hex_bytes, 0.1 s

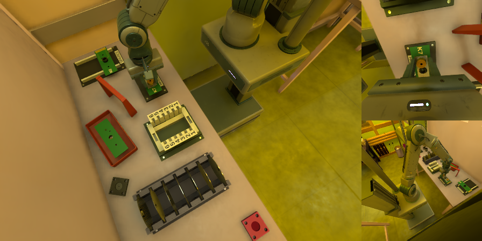R -132 531 372, 0 100 0, -90 0 -43, 33. Base. Camera 1440, -3 93 37, 100 4 0

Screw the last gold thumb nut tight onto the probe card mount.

7FF8047FB7FD7FF55BB3D800800800
